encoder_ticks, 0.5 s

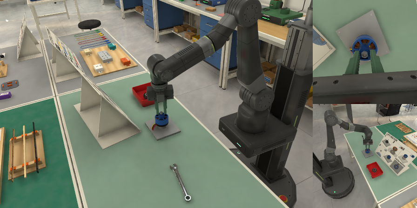R joints 2 26 85 0 69 -72, 518 -77 98, 0 0 -100, -94 33 0, 22. Torso joints 307. Camera 835 759 749, -28 -78 -56, -92 38 -7
2066,2339,3018,2049,2834,1224,22,307

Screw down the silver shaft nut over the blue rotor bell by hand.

2065,2341,3015,2048,2838,544,22,307
